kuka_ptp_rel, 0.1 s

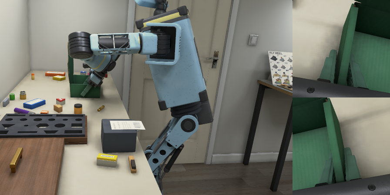R joints 100 32 -102 111 43 -62 71, 515 -71 23, 50 20 -84, 36 -93 -1, 13. L joints 108 28 -114 125 43 -91 126, 436 141 25, 53 20 -82, 36 -93 0, 18. Torso joints 449. Base. Camera -108 1436 434, 15 -95 -28, -98 -18 9

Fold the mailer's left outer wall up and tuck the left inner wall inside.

R: PTP_REL {A1 -0.03, A2 -0.03, A3 -0.02, A4 -0.10, A5 0.02, A6 0.06, A7 -0.03}
R: GRIP(12.6)
L: PTP_REL {A1 -0.13, A2 -0.03, A3 0.00, A4 -0.18, A5 -0.06, A6 0.11, A7 -0.07}
L: GRIP(23.7)
